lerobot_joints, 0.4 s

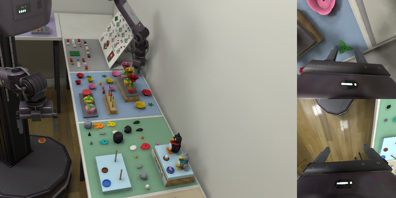R joints -10 1 -1 117 5 -107 42, 389 -223 174, 0 0 -100, 71 71 0, 110. L joints 60 67 -120 55 -34 19 104, 345 609 21, 0 -1 -100, -21 98 -1, 53. Torso joints 878. Base. Camera 1048 -773 975, -32 74 -59, 85 49 16
{"right_j1.pos": -10.1, "right_j2.pos": 1.4, "right_j3.pos": -1.5, "right_j4.pos": 117.1, "right_j5.pos": 4.5, "right_j6.pos": -107.0, "right_j7.pos": 42.4, "right_grip.pos": 100, "left_j1.pos": 60.2, "left_j2.pos": 66.8, "left_j3.pos": -119.7, "left_j4.pos": 54.8, "left_j5.pos": -33.8, "left_j6.pos": 18.7, "left_j7.pos": 103.7, "left_grip.pos": 48, "t1.pos": 877.7, "forward.pos": 0.0, "left.pos": 0.0, "turn_left.pos": 0.0}

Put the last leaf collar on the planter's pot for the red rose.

{"right_j1.pos": -10.1, "right_j2.pos": 1.5, "right_j3.pos": -1.5, "right_j4.pos": 117.1, "right_j5.pos": 4.5, "right_j6.pos": -107.0, "right_j7.pos": 42.4, "right_grip.pos": 100, "left_j1.pos": 58.2, "left_j2.pos": 65.2, "left_j3.pos": -119.4, "left_j4.pos": 52.6, "left_j5.pos": -32.3, "left_j6.pos": 19.5, "left_j7.pos": 104.0, "left_grip.pos": 48, "t1.pos": 877.6, "forward.pos": 0.0, "left.pos": 0.0, "turn_left.pos": 0.0}
